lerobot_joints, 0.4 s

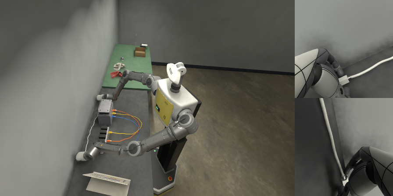R joints 21 72 -81 71 -1 -49 84, 451 -780 866, -24 -68 -69, 94 -34 0, 16, tips 16 28 122, 18 74 123, 7 47 80, -11 43 71. L joints 55 -1 -63 35 49 -30 31, 743 -105 863, -10 -24 -97, -92 39 0, 17, tips 16 -28 122, 17 -74 123, 7 -47 80, -11 -44 71. Torso joints 916. Base. Camera 642 624 2108, -39 -65 -65, -90 43 10
{"right_j1.pos": 21.4, "right_j2.pos": 72.3, "right_j3.pos": -80.6, "right_j4.pos": 70.9, "right_j5.pos": -1.2, "right_j6.pos": -48.8, "right_j7.pos": 84.3, "right_grip.pos": 16, "right_thumb_x.pos": 16.0, "right_thumb_y.pos": 27.7, "right_thumb_z.pos": 121.8, "right_index_x.pos": 17.5, "right_index_y.pos": 73.6, "right_index_z.pos": 122.8, "right_middle_x.pos": 7.0, "right_middle_y.pos": 46.8, "right_middle_z.pos": 79.8, "right_ring_x.pos": -11.0, "right_ring_y.pos": 43.5, "right_ring_z.pos": 70.8, "left_j1.pos": 55.1, "left_j2.pos": -0.6, "left_j3.pos": -62.7, "left_j4.pos": 35.3, "left_j5.pos": 48.6, "left_j6.pos": -29.9, "left_j7.pos": 30.6, "left_grip.pos": 16, "left_thumb_x.pos": 16.0, "left_thumb_y.pos": -27.7, "left_thumb_z.pos": 121.7, "left_index_x.pos": 17.5, "left_index_y.pos": -74.3, "left_index_z.pos": 122.8, "left_middle_x.pos": 6.5, "left_middle_y.pos": -46.7, "left_middle_z.pos": 79.9, "left_ring_x.pos": -10.7, "left_ring_y.pos": -43.6, "left_ring_z.pos": 71.0, "t1.pos": 915.7, "forward.pos": 0.0, "left.pos": 0.0, "turn_left.pos": 0.0}

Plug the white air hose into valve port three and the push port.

{"right_j1.pos": 21.3, "right_j2.pos": 72.1, "right_j3.pos": -80.7, "right_j4.pos": 70.5, "right_j5.pos": -1.2, "right_j6.pos": -48.4, "right_j7.pos": 84.3, "right_grip.pos": 12, "right_thumb_x.pos": 16.6, "right_thumb_y.pos": 31.5, "right_thumb_z.pos": 122.5, "right_index_x.pos": 17.6, "right_index_y.pos": 70.0, "right_index_z.pos": 123.9, "right_middle_x.pos": 6.9, "right_middle_y.pos": 47.0, "right_middle_z.pos": 79.9, "right_ring_x.pos": -11.0, "right_ring_y.pos": 43.0, "right_ring_z.pos": 71.1, "left_j1.pos": 55.4, "left_j2.pos": -1.0, "left_j3.pos": -62.7, "left_j4.pos": 34.4, "left_j5.pos": 49.0, "left_j6.pos": -29.7, "left_j7.pos": 30.2, "left_grip.pos": 13, "left_thumb_x.pos": 16.5, "left_thumb_y.pos": -31.3, "left_thumb_z.pos": 122.2, "left_index_x.pos": 17.6, "left_index_y.pos": -71.4, "left_index_z.pos": 123.4, "left_middle_x.pos": 6.7, "left_middle_y.pos": -47.1, "left_middle_z.pos": 79.8, "left_ring_x.pos": -10.7, "left_ring_y.pos": -43.6, "left_ring_z.pos": 71.8, "t1.pos": 915.4, "forward.pos": -0.2, "left.pos": 0.1, "turn_left.pos": 0.0}
